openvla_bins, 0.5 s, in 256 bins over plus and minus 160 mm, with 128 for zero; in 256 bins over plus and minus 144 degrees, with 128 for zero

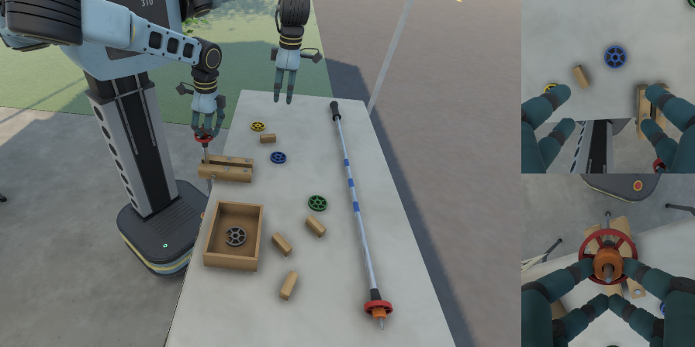R -150 -124 803, -6 72 69, 37 -62 69, 20, tips 19 -18 130, 19 19 130, -19 6 126, -19 -6 127. L 71 -248 832, -6 72 69, -16 67 -72, 67, tips 19 41 131, 19 -42 131, -19 -41 131, -19 41 131. Base. Camera 1399, 6 -72 -69

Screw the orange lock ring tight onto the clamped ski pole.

128 123 132 129 114 115 80 128 113 131 128 148 133 128 143 132 128 112 132 128 128 128 128 128 128 152 128 128 128 128 128 128 128 128 128 128 128 128 128 128 128
